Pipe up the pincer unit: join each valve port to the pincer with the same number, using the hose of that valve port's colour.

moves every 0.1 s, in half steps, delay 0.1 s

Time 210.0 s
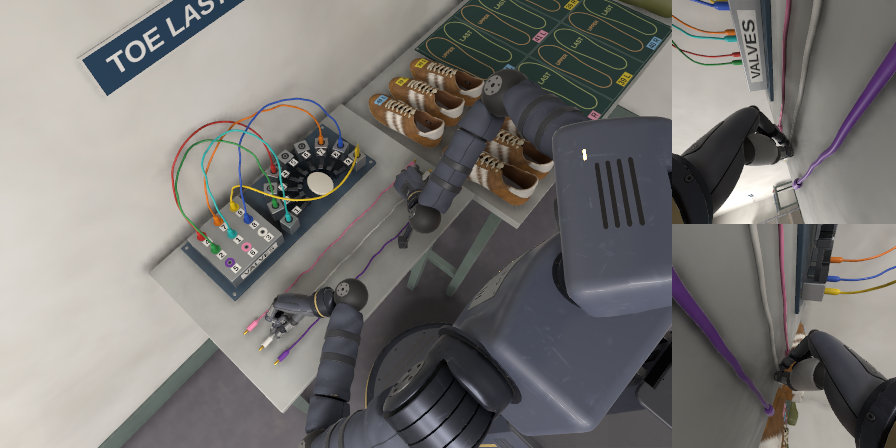C563 R545760412552562559425500566000t515541625i516556627m506544574r490540566l478539559e577675411 L454760311449561440577500436000t515459626i516443627m507456574r490460566l479461560e485721245

Rt502523490i505472488m500500497 Lt503474489i506530487l501500497
Rm500500497r500500497l501501497 Lm500500497r500500497
Rm500500497r500500497 Lm500500497r500500497l501499497
Rm500500497l500501498 Lm500500497r500500497
Rm500500497r500500497l500500498 Lm500500497r500500497l500500498
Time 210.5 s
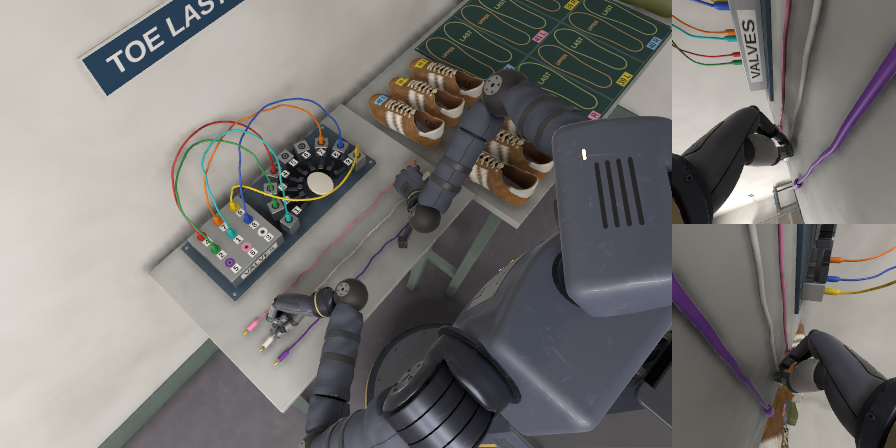C563 R544760412552562559425500566000t515540625i516555627m506544569r491540561l479540555e577675411 L454760311449561440577500436000t515459626i516444627m507456570r490460562l479461555e485721245

Rm500500497l500500498 Lm500500497r500500497l500500498e478488504
Rm500500497r500501497l500501498 Lm500500497l500500498e450472512
Rm500500497l500501498 Lm500500497r500499497l500499498e438462518
Rm500500497 Lm500500497e439460522
Rm500501498r499501499l500501499 Ll500499499e444460526
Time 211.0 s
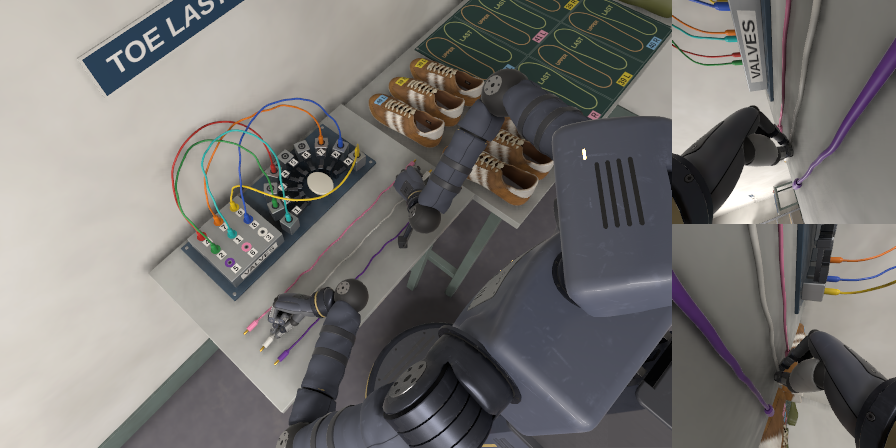C563 R544760412552562559425500566000t515540625i516555626m506544564r491541557l479541552e577675411 L454760311449561440576501436000t515459626i516444627m507456565r490460558l479460552e476716248

Lm500499498r499499499l500499499e447458529
Rr499501499 Le452458529
Rr500502499 Lr500499499l500499499e455458532
Lr500498499e459458535
Le462456537
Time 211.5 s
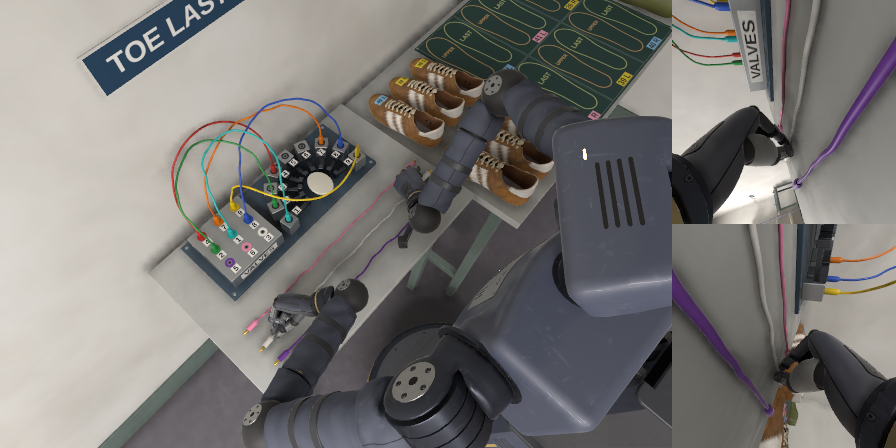C563 R544760412552562559425500566000t515540625i516555626m506545563r490543556l478542551e577675411 L454760311449561440576501436000t515459626i516444627m507455562r490458556l478458551e463705256

Le466456540
Le469454543
Le472454544
R500484500491500500500 L497484499503500488500e470448521
R498452501475500503500 L498454501506498475500e467446480
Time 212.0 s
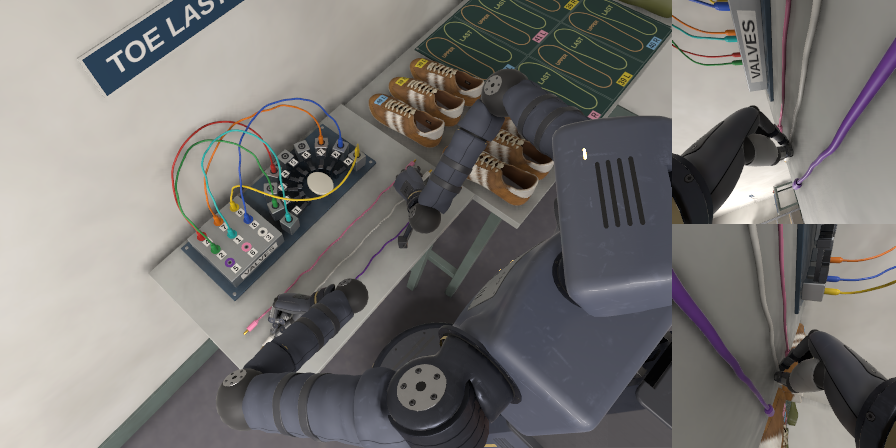C563 R545760412552562558425501566000t516540625i516555626m506545563r490543556l478542551e577675411 L454760311449562440576500435000t515459626i516444627m507455562r490457556l478458551e454693267

R494428501466502507500 L499428503510498469500e468444455
R495422498465504510500t501522491i504475489 L502422504513498465500t501480493i504523491e472442449
R494420496465504510500t502524490i505473488 L502420508513496465500t502482494i504521492e475442452
R490418498464504508500t501517493i503479492 L501418511513494465500t501485495i503519493
R488412497463506506500t500512496i502485495m500500499 L501412511513494465500t501486495i503518494
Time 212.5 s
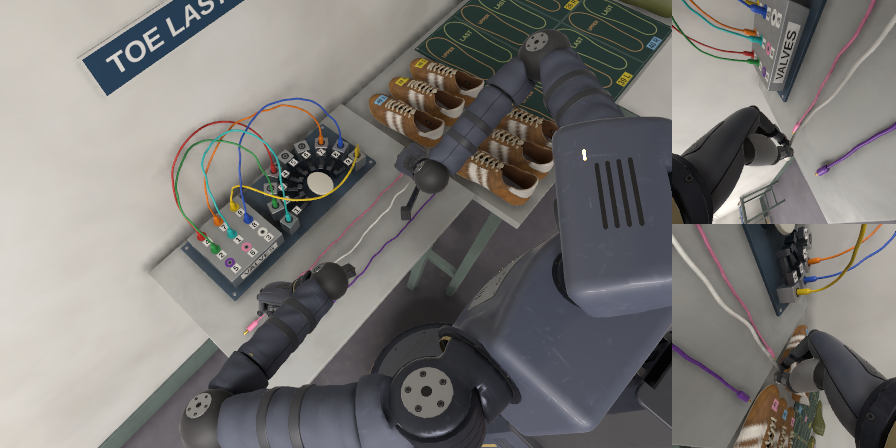C563 R542739410548582532426518565000t516540625i517555626m506545563r490543556l478542551e595654420 L455739313475581447575482437000t515458626i516443627m507455562r490457556l478458551e445675255

R488404493466508507500 L503404512511494466500
R486400489467508509500e550446499 L503400512511492466500
R483404488465508510500e543450498 L502402510513490467500e493452466
R480412485465510510500t501515495i503483494 L502410508515490466500t501483495i503520493e497454466
R479422483468512511500t501517494i503481493m500500501 L501420506516490468500t501485495i503518494e500464462
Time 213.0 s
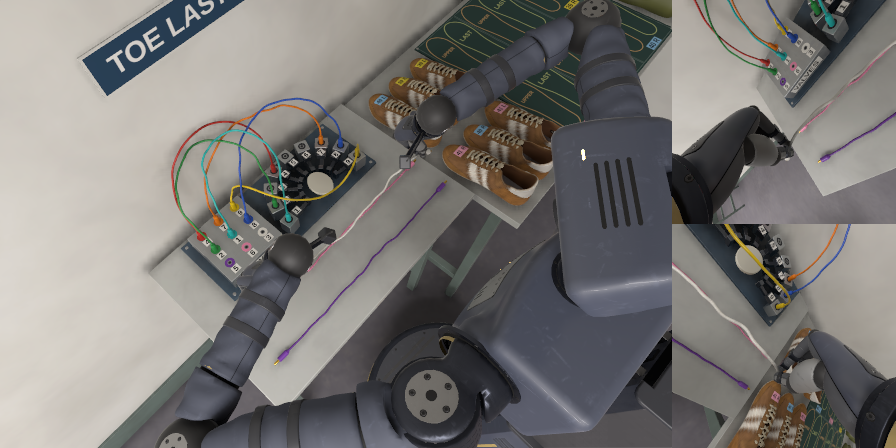C563 R538716407542590504429531563000t515539625i516554626m506545562r490543556l478542551e607643420 L457716316502590456572468439000t515459626i516444627m507455562r490457556l478458551e444665247

R478438482469514514500t501513496i503485495 L500438504517488470500e504474465
R477452480470514516500 L499452503520486473500
R478462477471514518500 L499464503523486474500
R478468477473514522500 L502470504524486476500
R478472477473514523500 L502474504525486477500
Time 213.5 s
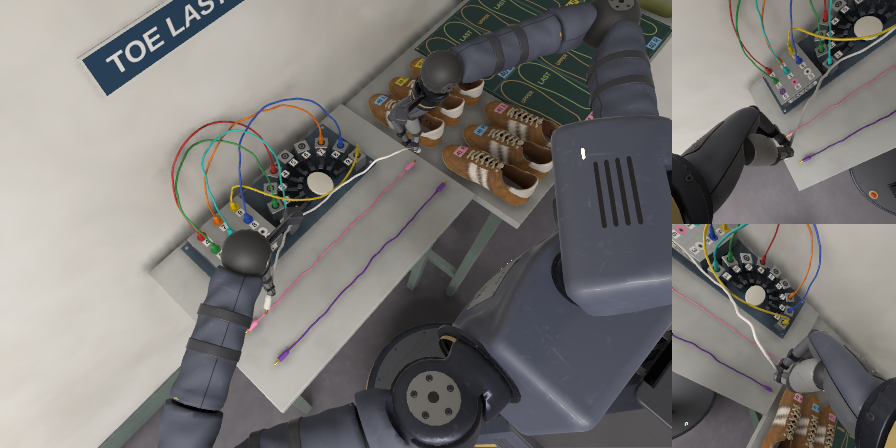C563 R532701400527593473431538562000t516540625i518553626m506545563r490543556l478542551e613639419 L458701318531592476570461440000t515459626i516444627m507455562r490457556l478458551e445658236

R478476477475514523500 L503476505527486478500
R481480478475514523500 L505478506527488478500
R481484478473514523500 L507482506527488478500
R484488479474514525500 L508486507527486478500
R484490479477514526500 L511490508527486478500
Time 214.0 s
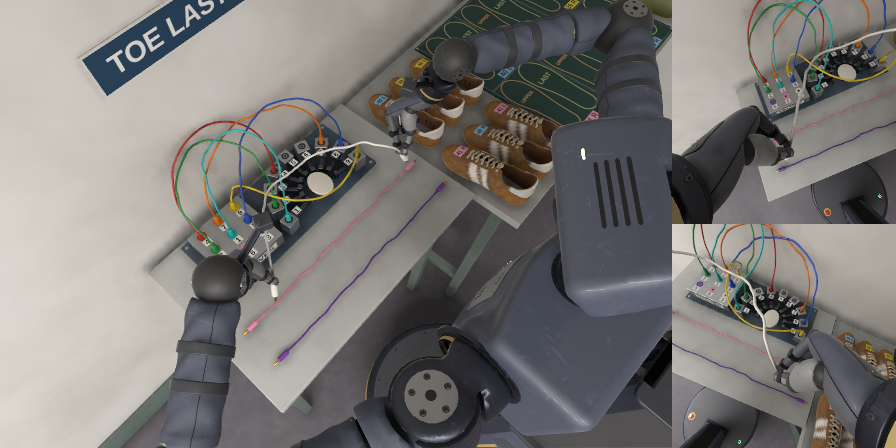C563 R525695393502586450431538562000t516540625i518553626m506545563r490543556l478542551e620643419 L460695320550586504569462439000t515459626i516444627m507455562r490457556l478458551e450656224

R484494479477514526500 L511494510528488480500
R484496479477512526500 L511498508528488480500
R489500485484510518500e520510495 L507500506522490485500
R495500494493504508500e510498498 L504500503
hold
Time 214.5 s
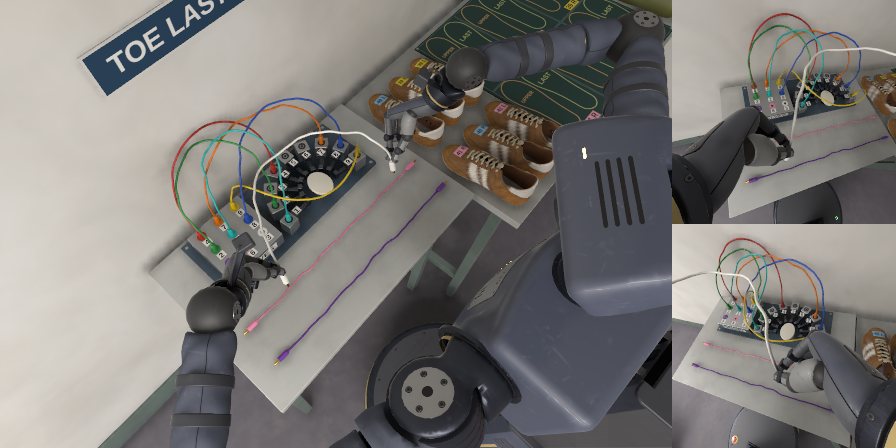C563 R520694388479574436430534563000t516540625i518553626m506545563r490543556l478542551e627648417 L463694323562574528570465438000t515459626i516444627m507455562r490457556l478458551e455654214

hold
hold
hold
hold
hold
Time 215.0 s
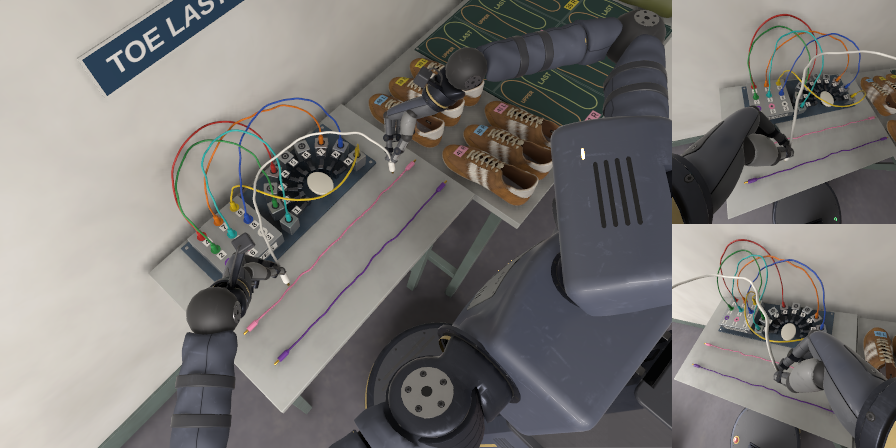C563 R520694388479574436430534562000t516540625i518553626m506545563r490543556l478542551e628647417 L463694324562574528570465438000t515459626i516444627m507455562r490457556l478458551e455654214

hold
hold
hold
R477500507501516502500 L493500514504496505500
R453502513504532505500 L486500531509494509500
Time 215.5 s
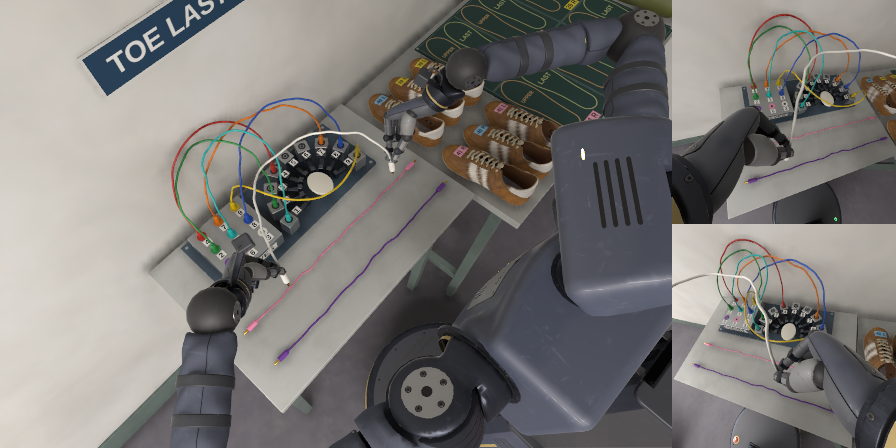C563 R520694388479574436431534563000t516540625i518553626m506545563r490543556l478542551e628647417 L463694324561574528570466438000t515459626i516444627m507455562r490457556l478458551e455654214

R440504517504538505500 L483504539511492508500
R436506519504538505500t500513495i501485494 L479506541511490508500
R433508518504538505500t500512496i500486495 L480508542511490510500
R431508519504538505500t500513495i501485494 L481510544511492510500
R425512519504538505500t502515494i503482493 L478512548510492511500
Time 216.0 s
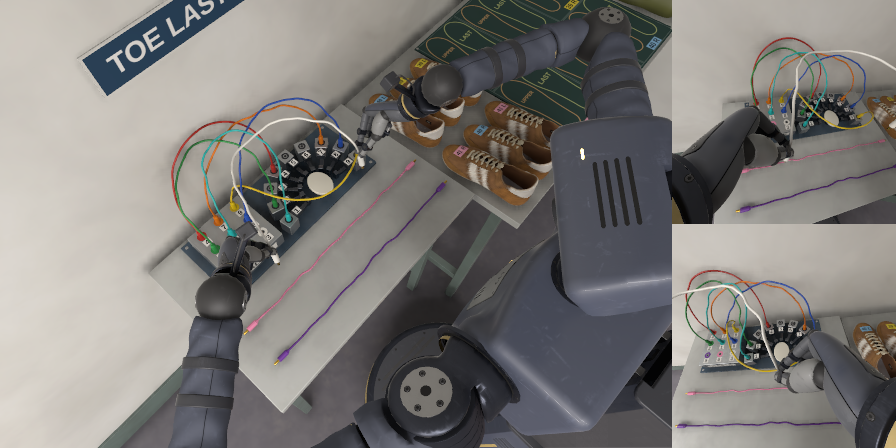C563 R502695393456575451455529585000t514541625i516554626m506545563r490543556l478542551e614648420 L457695335552576540577478441000t515459626i516444627m507455562r490457556l478458551e452658219

R419516520504536505500t502517494i503480492e410508500 L475514551510490511500
R415520522504534505500t501519493i502478491 L476522553509492509500
R417526521504532505500t498521491i498477489 L476528553508492507500
R419534520504526503500t500523490i501474488 L476532553508494507500t501484495i503518494
R422538521504522503500e417524477 L477536550508494507500
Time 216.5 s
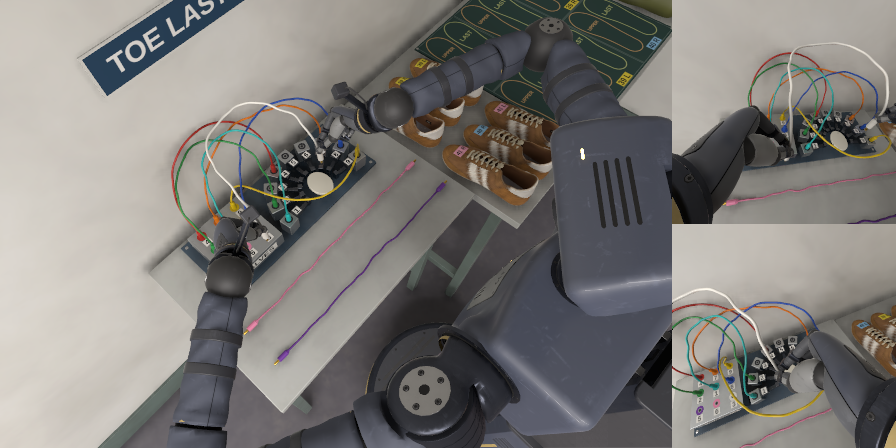C563 R479701400440574470482525595000t515541624i516553626m506545563r490543556l478542551e590652419 L450701350542576549583489445000t515459626i516444627m507455562r490457556l478458551e448665230

R422540523504520503500e421524473 L479540550505494506500
R423544520504518503500e421526468 L478544548504496505500t501482494i503521493
R429554518501516502500 L479554545504496505500t501480493i504523491
R436564514501516502500 L481562540504496505500t498485495i499518494
R443570511503514501500 L485568534504496505500t495483494i494519493
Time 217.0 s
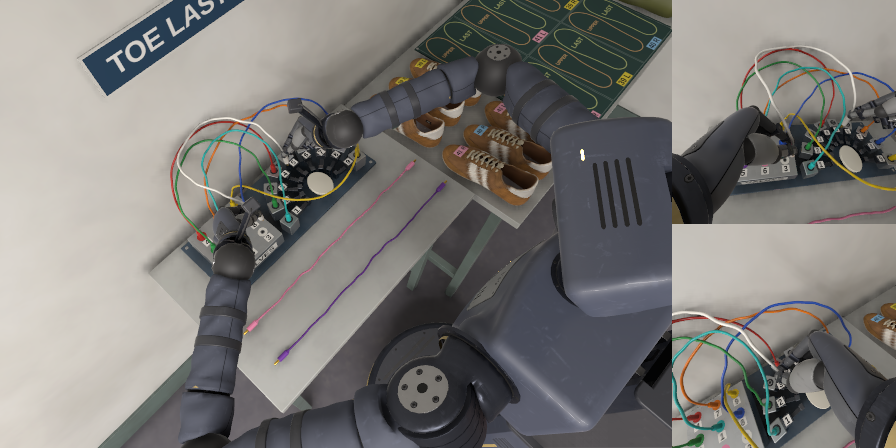C563 R457715406435574483500522597000t515541624i516553626m506545563r490543556l478542551e565662409 L444716364536575555585496448000t517458626i519444627m507455562r490457556l478458551e447677244

R448574502503510501500e443542454 L487572528t499481493i501523491
R457576485501506502500e449542453 L491574519503498501500t501479492i504525490
R467572471e457538456 L494568511t502481494i504522492
R484546479500502500500e476526472 L497542504t501484495i503520493
R497514493 L500512500t501486495i503518494
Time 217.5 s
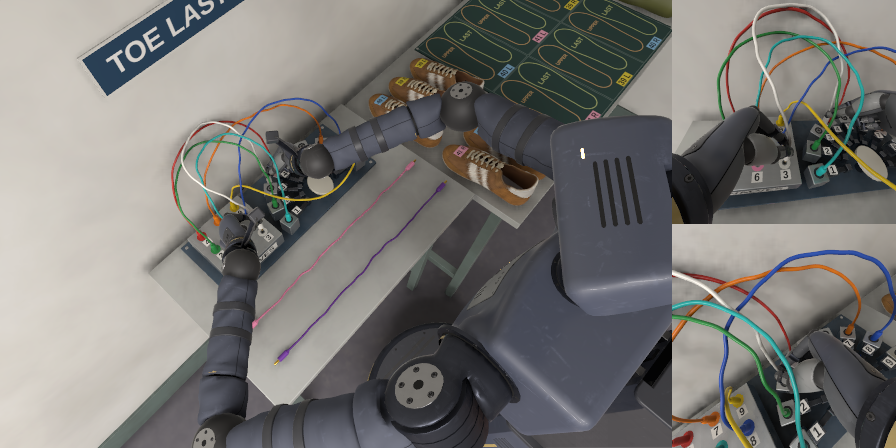C563 R446733403433573487505522598000t515541624i516553626m506545563r490543556l478542551e554670399 L441733369535575556586498449000t515458626i516443627m507455562r490457556l478458551e450685249

Rt502519492i504478490
Rt502513495i503484494m500500499
Rt501511496i502486495
hold
hold
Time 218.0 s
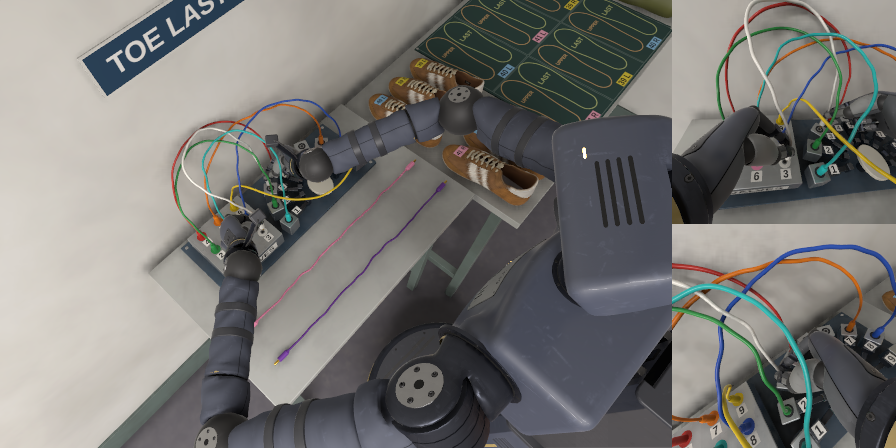C563 R446733403433574487505522598000t514541624i516553626m506545562r490543556l478542551e553672398 L441733369535575557586498449000t517459626i519444627m507455562r490457556l478458551e450686249

hold
hold
R500500500
hold
L499500498
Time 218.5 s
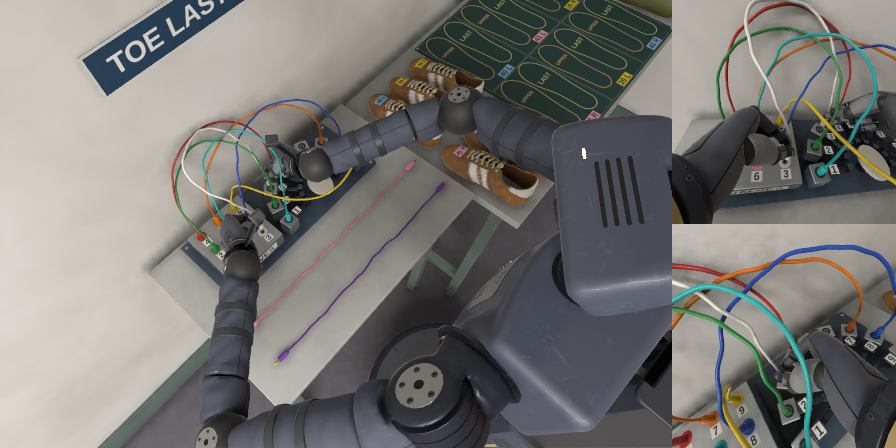C563 R446733403433573487505522598000t514541624i516553626m506545562r490543556l478542551e553672398 L441733369535575557586498449000t517459626i519444627m507455562r490457556l478458551e450686249

R499500498 L497500495
L497500493
R499504498 L498502496
R500506500 L500506500
R500508500 L501510502
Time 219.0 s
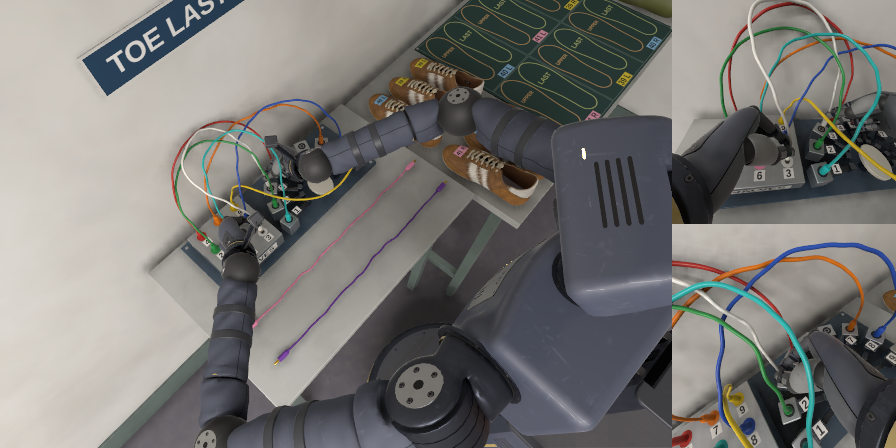C563 R446734402433573487505522598000t514541624i516553626m506545562r490543556l478542551e552672397 L441733368535575557586498449000t517459626i519444627m507455562r490457556l478458551e450685248

R502510499 L502510499499500503500
R504514498503500501500 L504510498501500506500
R505512497 L506510499502500508500
Rm500500501
Rt502514495i503483494 Lt499483495i500520493
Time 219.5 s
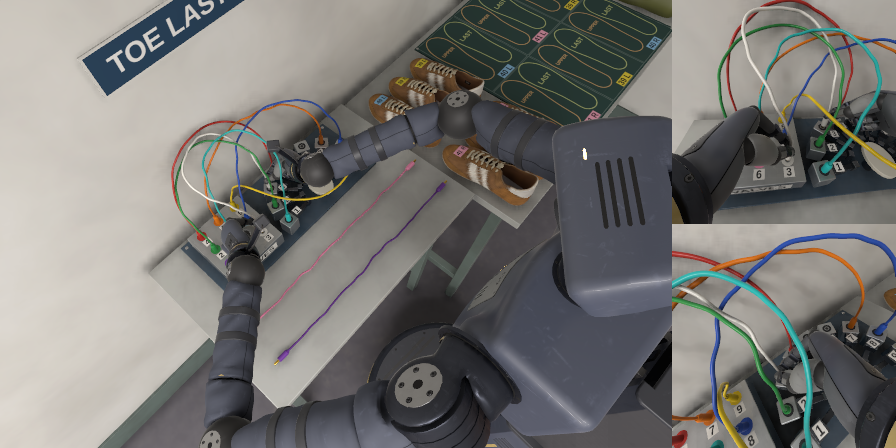C563 R446736402433573488505520598000t515541624i516553626m506545562r490543556l478542551e553674397 L442736368532576557586502449000t517459626i519444627m507455562r490457556l478458551e451688248

R499506503t502517494i503481493 Lt499481493i501522491
Rt502519493i504479492 Lt501479492i504524490
Rt502521491i503477490 Lt502477491i505526489
Rt501522491i502476489 Lt502476491i505528489
Rt502523490 Lt502475490i505529488
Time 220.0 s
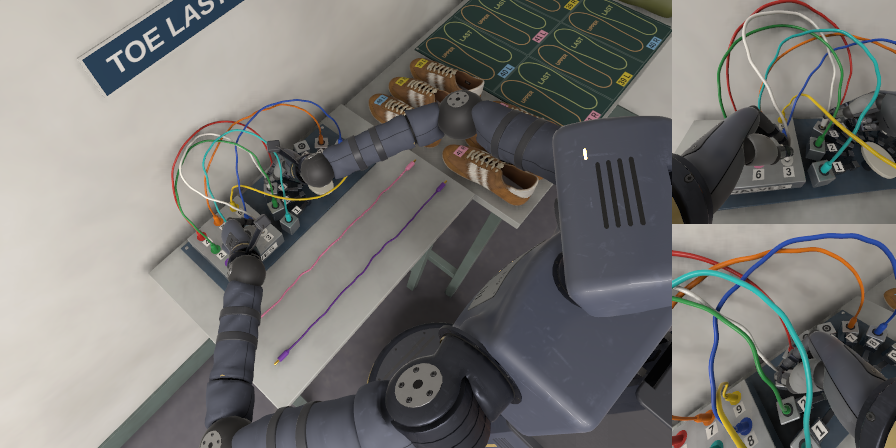C563 R446736402433573488505520598000t515540625i517552626m506545563r490543556l478542551e553674397 L442735368532576557586502449000t515458625i516443627m507455562r490457556l478458551e452688248

Lt502474490i505530487
Lt502474489
hold
hold
hold
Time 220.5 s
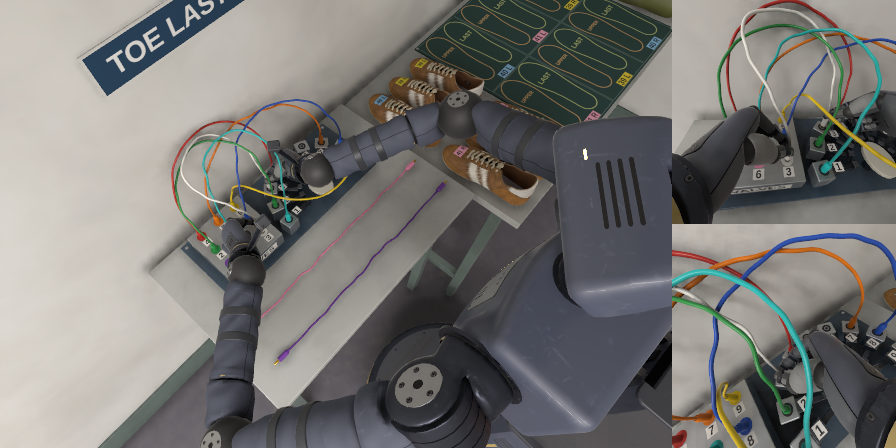C563 R446736402433573488505520598000t515540624i517552626m506545563r490543556l478542551e553674397 L442735368532576557586502449000t516458626i517444627m507455562r490457556l478458551e452688248

hold
R497512504500498487500 L501510502487500506500
R495518504499494474500 L503514505475500514500
R495522504497494466500 L503518505470498516500
R495526504498494468500 L503522505472498515500
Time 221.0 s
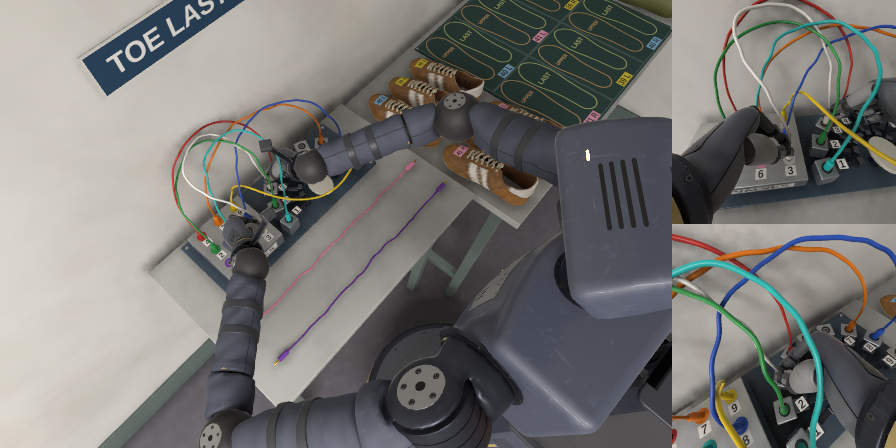C563 R446737402442580487505520598000t515540624i517552626m506545563r490543556l478542551e550673395 L442736368526583549586503449000t516458626i517444627m507455562r490457556l478458551e451687251

R496522502499496478500 L501522502480500509500
hold
hold
L496518502
hold
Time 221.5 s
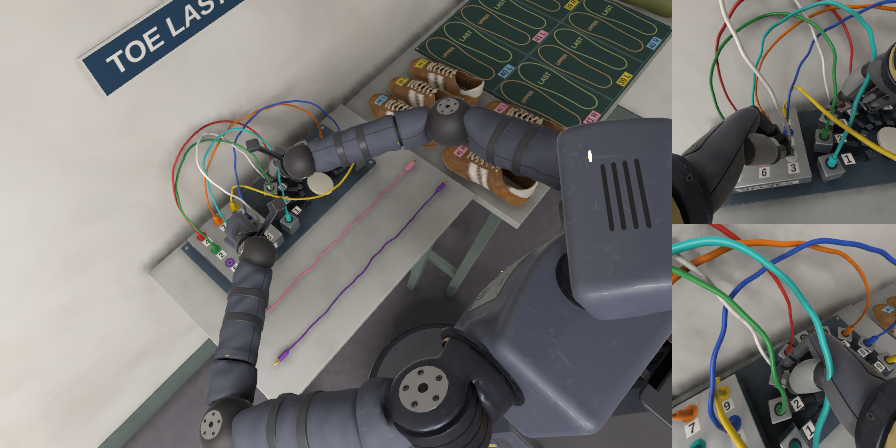C563 R446738402451586485505520598000t515540624i517552626m506545563r490543556l478542551e545671391 L442737368521589541586503449000t516458626i517444627m507455562r490457556l478458551e450687256

hold
hold
hold
R496528502 L497526499e500502500
R496536500 L498536496e502504499
R496544500 L498544496
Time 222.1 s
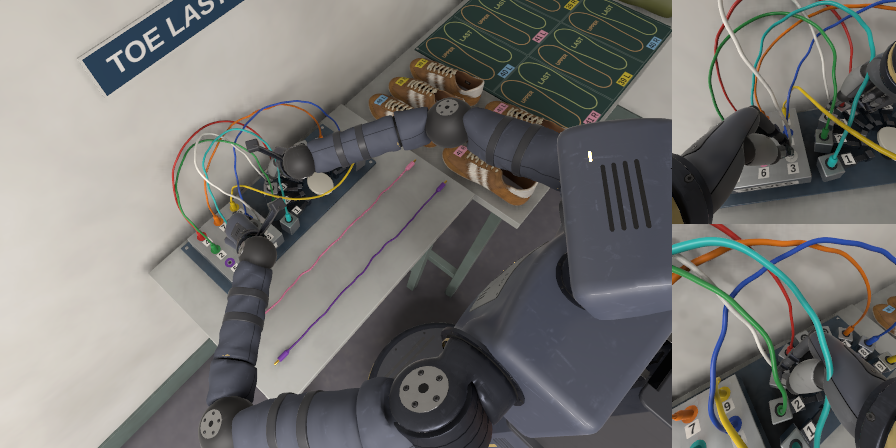C563 R446738403451586485505519598000t515540624i517552626m506545563r490543556l478542551e545672390 L442738368521589541586504449000t516458626i517444627m507455562r490457556l478458551e450687256

R498554501t502517494i503482493e498534481 L496554497
R496556502t501514495i502485494m500500501r500499501l500500501e500538482 L495560498t501479492i503525490m500500501l500500501
R498558501t501509498i502491497m500499503r500499502l501499502e500534482 L495558498t500484494i502520492r500500501
Rm500499504r500499504l501499503 L495560498t500489496i501515495m500501503r500501503l501501502
Rm500499504l501499503 L495556498m500501504r500501504l501502503
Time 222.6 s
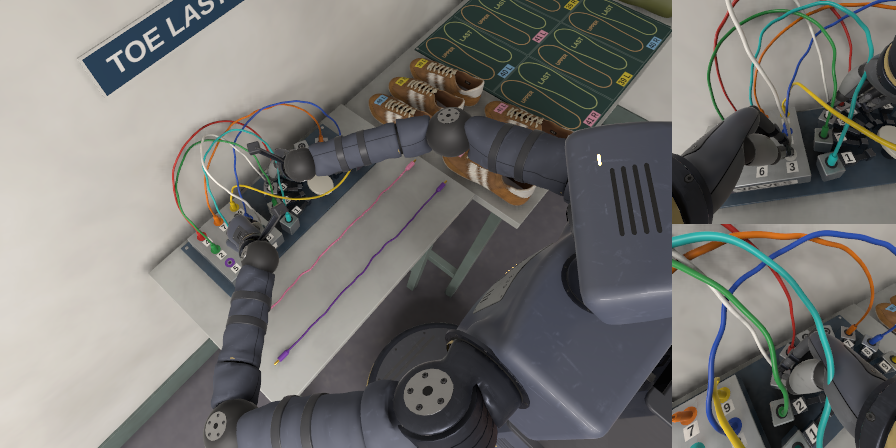C563 R446740403450585486505519598000t516539625i517551626m506544565r490542557l478541552e545675388 L443739368520588543586506449000t516458625i517443627m507455563r490457556l478458551e451688256

R497534499t500510497r500499503 L495532498m500501504r500501503l501501503
R497514499i500492497m500500502 L495510498m500500503r500501502
R497510499 L496508500i502516495m500500502l500500502
Lt500487496i502517494l500500501
Lt500485496i502518494
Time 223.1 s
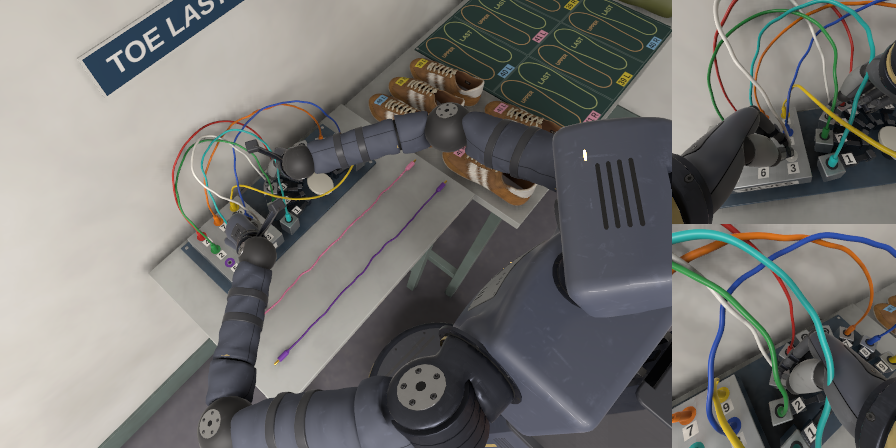C563 R446739403452586485505520598000t515538625i517551625m506544569r490541561l479540555e546675390 L442738369521589541586503449000t516459626i517444627m507456568r490459561l478460555e450687256

Rl500500501 Lt500484495i502519493m500500499l501500499
R497514499 Lt501483494i504521492r500500499
Lt501482494i504522492m500500498r500499499
Lt501482493i504524491r500499498l500500499
Lt502481493i505525491m500500498
Lt501479492i504526490l500499499
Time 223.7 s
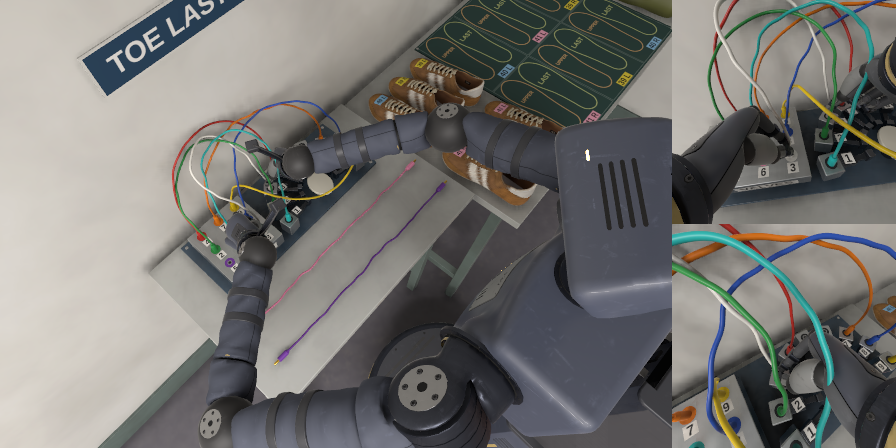C563 R446739403452586485505520598000t515538625i517551625m506544569r490541561l479540556e546674390 L442738368521589541586503449000t516458626i517443627m507456567r490458559l479460554e450687256

Lt501478491i504527489m500500498r499499499l500499499
Lt502476491i505527489r499499498l500499498
Lt502475490i505528488m500499499
R499510498i501492497m500500501r500500501 L496512497t502477491i505527489r500500499
R499502498t500505498i500498499m500500502r500500502l500499501 L496502497t501487495i503517494m500500503r500501502l501501502
R500496500t500498499i499506500m500500504l500500502 L496496497t500502498i500503497m500501507r500501503l500501504
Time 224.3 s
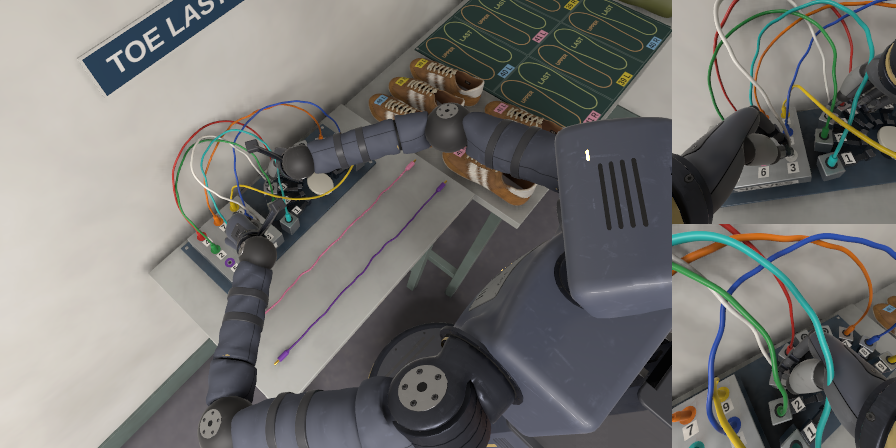C563 R446739403452586485505520598000t515539625i517551625m506544569r490541562l479540556e546674390 L442738368521589541586503449000t515458626i516443627m507455564r490458557l478458552e450687256

R503496501t500494499i499509500m500500504r500500502l500500502 L496496495t499509499i499496499m500502508r500502507l500501504
R512482501i499509500m500500503r500500502l500500502 L496492491t499510499i498496498m500500506r500501504
R533444509499498498500t501495500i499507500 L493482481499500503500i499495499m500500502l500500502
R553416515504496494500t500498500i499503500r500500502 L494478472495500504500t500503500i500498500m500500502r500500502
R564412519508490485500r500499501l501499501 L495476469486502509500l500500502
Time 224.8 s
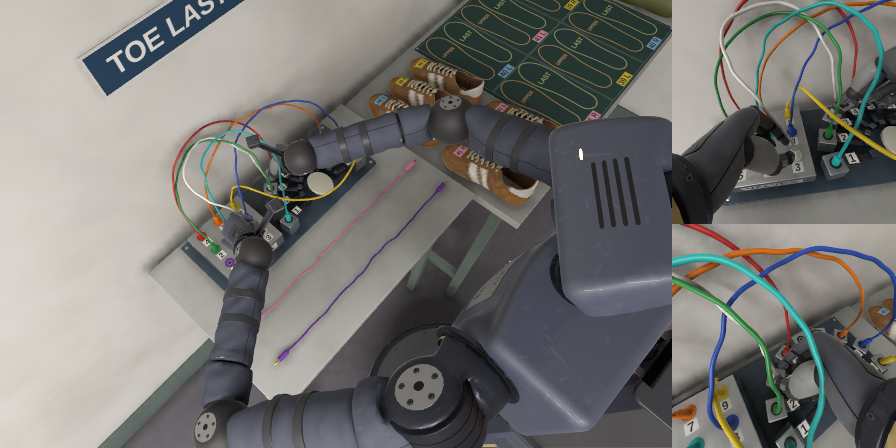C563 R449733403453587484505520598005t515533624i516561625m506544574r490541565l478540559e549672395 L441736366521589540586502450004t515467624i516440625m507456573r490459563l478460556e449685254

R566420518513482476500t500501500i500499500r500499501 L495476469478504515500t500499500r500500502e487470495
R570430518515480471500 L496478467475504518500r500500502l501500501e487470501
R574442516515480471500 L499480465475502518500l501501501
R576454515517480470500 L503484463475502516500
R577466515516478468500 L505486463473504517500
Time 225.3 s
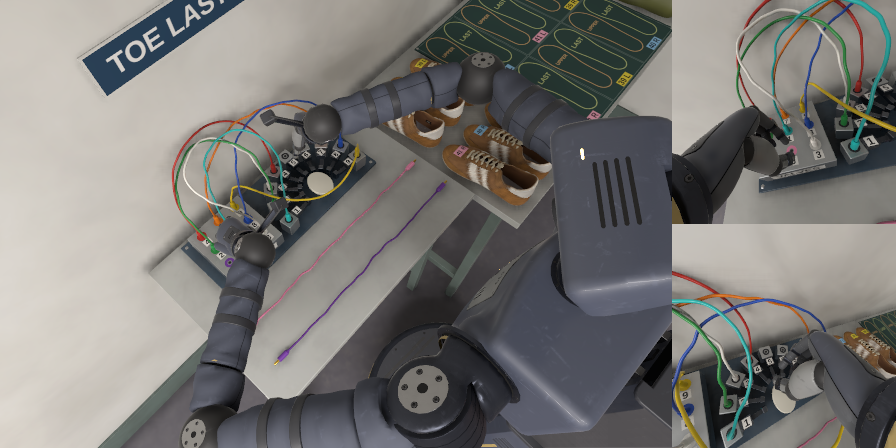C563 R468713408473596490494508599004t515533624i515561625m506544574r490540566l479539560e561658407 L439730357509597522585504447004t515467624i516439625m507457575r490460566l478460559e447678252

R577478513516480468500 L507490464473504517500
R576490511517480470500e535470519 L507492464474504519500e497494504
R575502509517480470500e534474517 L510496464474504519500e495488509
R575512509515480471500e532484516 L512498464474504519500
R573520510515480471500e530490512 L513500465475502516500e495492509
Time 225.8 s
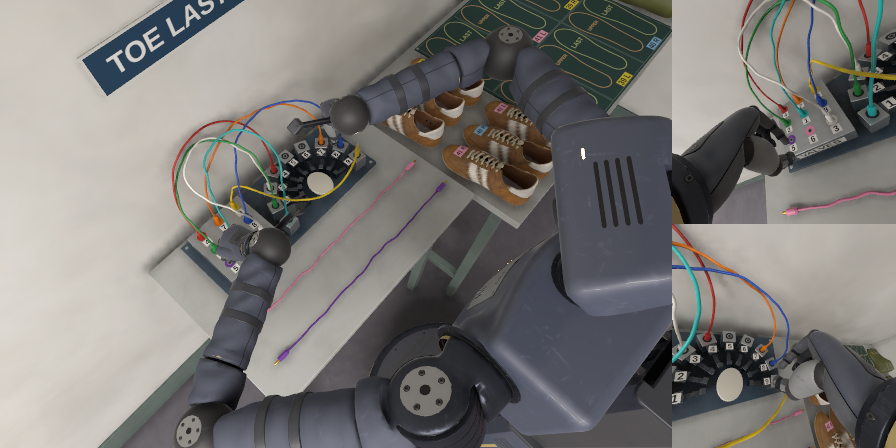C563 R490708412501600504475497597004t515533624i516560625m506544574r490540566l479539560e571650413 L440727345493600498582505443004t515467624i516439625m507457575r490460566l478461559e445675253

R570528509517480470500 L513506467475502516500
R567536506517480470500 L514512469474504519500
R564542505515480471500 L514516469474504519500
R562550504515480471500 L514520469473502517500
R559554503517480470500 L515522471473502517500
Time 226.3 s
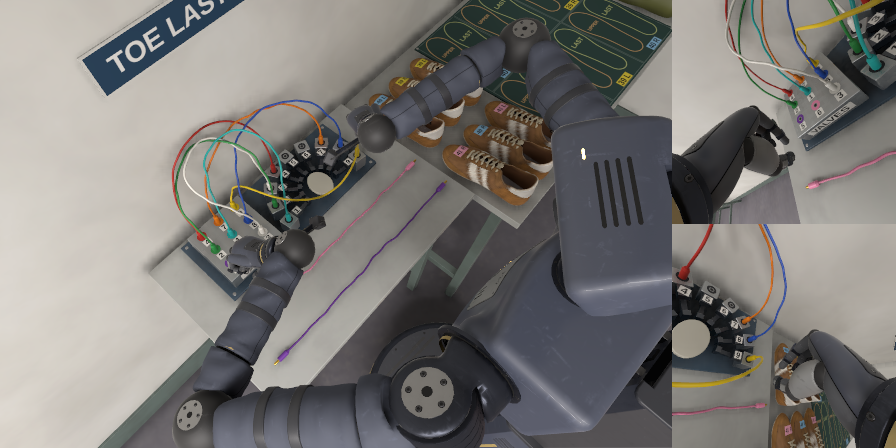C563 R510716415526594521456492589004t515533624i516560625m506544574r490540566l479539560e578649416 L443729335476594475580504440004t515467624i516439625m507457575r490460566l478461559e445675257

R554560501517480470500e495512498 L514528474474504519500
R547564502515482471500 L513532476475504518500
R542566500515480471500 L512538479475504516500
R538568500518480472500 L510542484473502517500
R533572500518480472500e469532486 L509548487474502519500
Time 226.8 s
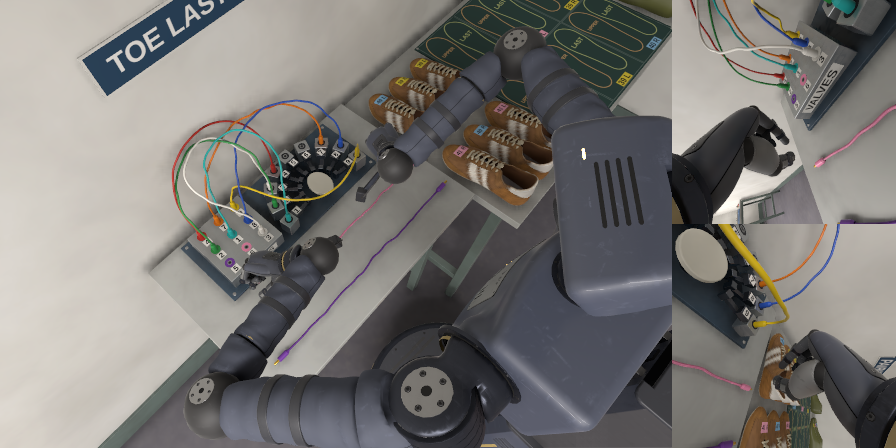C563 R524732416544580541438494578004t515533624i516560625m506544574r490540566l479539560e577654416 L446736327460580454577502436004t515467624i516439625m507457575r490460566l478461559e447680264

R526574499514482474500 L510554489477504517500e516526539
R517580499511484477500 L507564492480504514500e519530535
R511572499508488485500 L504560494485502509500e520530528
R506538499506494493500 L503536496
R502508499
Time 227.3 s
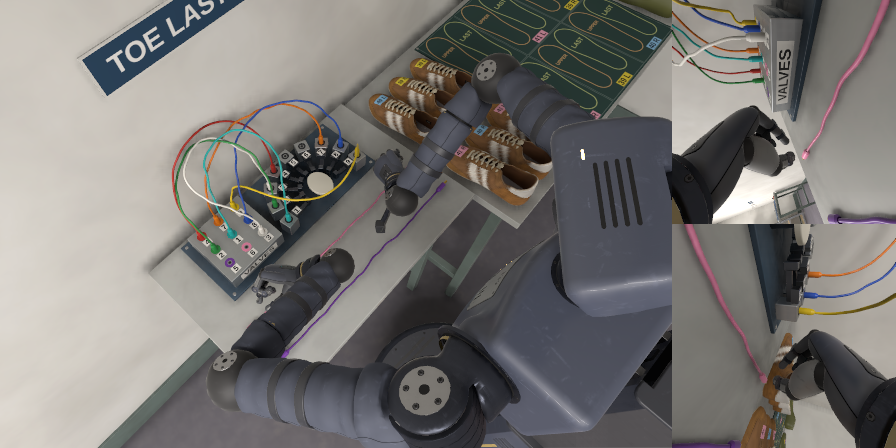C563 R531752417552562559425500566004t515533624i516560625m506544574r490540566l479539560e569666410 L448752324448562440575499434004t515467624i516439625m507457575r490460566l478461559e452688274

hold
hold
R507520506498500501500e517520503 L493522490501502502500
R515536513e530538503 L489540481501504502500
R518534516e530536503 L489538481
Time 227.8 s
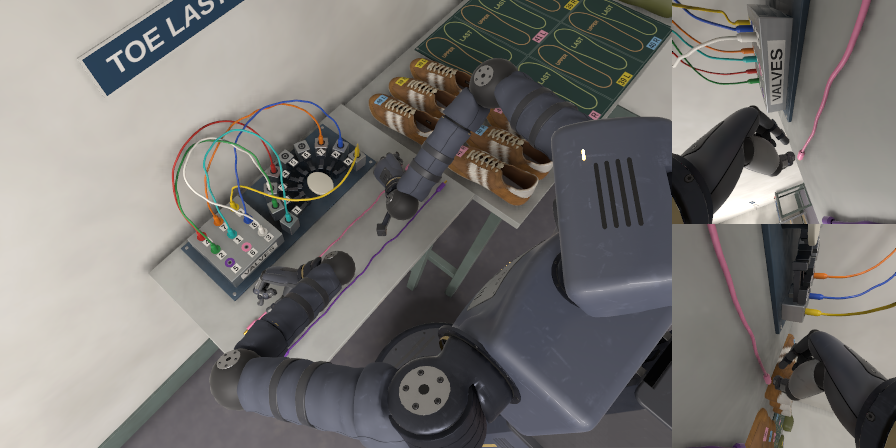C563 R532754417552562559425500566004t515533624i516560625m506544574r490540566l479539560e570668410 L447754323448562441575500434004t515467624i516439625m507457575r490460566l478461559e452689274

R513522514e523524502 L490522487
R508512507e519516502 L493512490
R504504505e517510503 L495506494
R504502503 L496502497
hold
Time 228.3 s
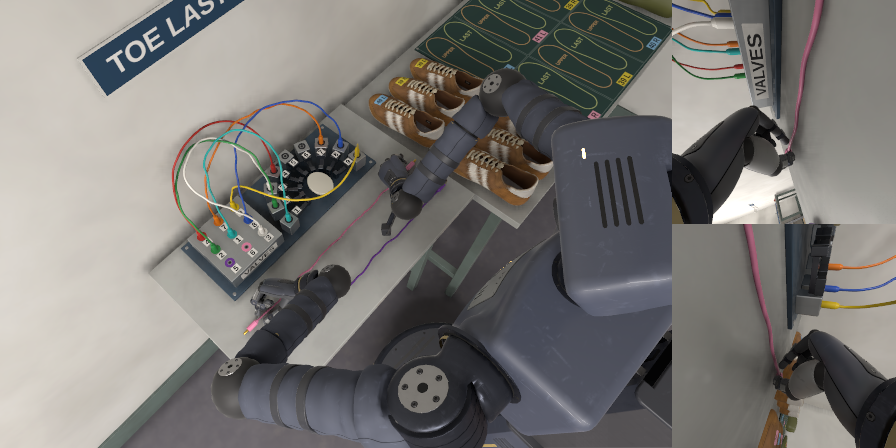C563 R535760420552562559425500566004t515533624i516560625m506544574r490540566l479539560e577675411 L445760320447562442574500433004t515467624i516439625m507457575r490460566l478461559e453690271

hold
hold
R500502500t500504500i500496500 L500502500t500496500i500505500
R500504500 L500504500
Rt500504500i501495500 Lt500496500i500505500
Rt500504500i501495500 Lt500496500i501506500
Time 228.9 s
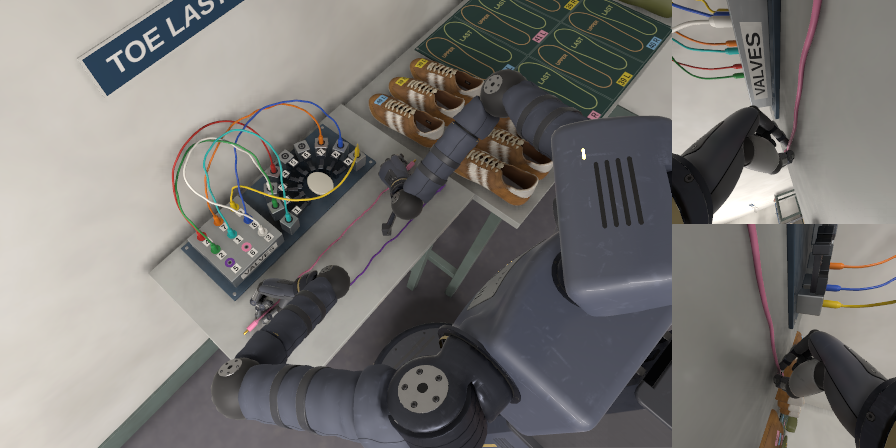C563 R535760421552562559425500566000t515536624i516558626m506544574r490540566l479539560e577675411 L445760320447562442574500433000t515464624i516442626m507457575r490460566l478461559e453690271

Rt500504500i501494500 Lt500496500i501506499
Rt500504500i501493499 Lt500496500i501508498
Rt500505500i501492498 Lt500495500i501508498
Rt500506500i501492498 Lt500495500
Rt500506500i501494499 Lt500494499i501507498
